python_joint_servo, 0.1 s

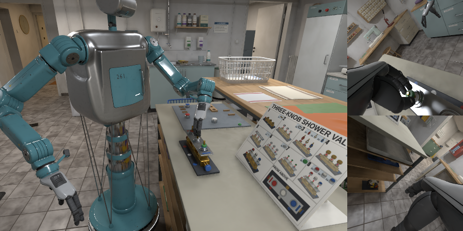R joints -28 48 9 102 45 -36 5, 331 -461 798, 0 0 -100, 100 0 0, 96, tips 15 -12 123, 21 106 124, 4 106 125. L joints 40 19 -36 90 54 -76 -29, 494 77 926, 0 0 -100, -41 91 0, 14, tips 15 -32 124, 24 -60 125, 7 -61 125. Torso joints 378. Base. Camera 915 -680 1337, -56 75 -36, 80 60 1
right.servo_j([-0.485, 0.833, 0.164, 1.779, 0.780, -0.626, 0.079])
right.gripper.move(0.096)
right.move_thumb(0.015, -0.012, 0.123)
right.move_index(0.021, 0.106, 0.124)
right.move_middle(0.004, 0.106, 0.125)
left.servo_j([0.697, 0.338, -0.631, 1.576, 0.945, -1.321, -0.508])
left.gripper.move(0.014)
left.move_thumb(0.015, -0.032, 0.124)
left.move_index(0.024, -0.060, 0.125)
left.move_middle(0.007, -0.061, 0.125)
torso.move(0.378)
base.move(0.000, 0.000, 0.000)

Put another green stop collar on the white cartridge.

left.servo_j([0.688, 0.337, -0.635, 1.567, 0.941, -1.307, -0.516])
left.gripper.move(0.000)
left.move_thumb(0.016, -0.038, 0.122)
left.move_index(0.023, -0.058, 0.124)
left.move_middle(0.006, -0.058, 0.124)
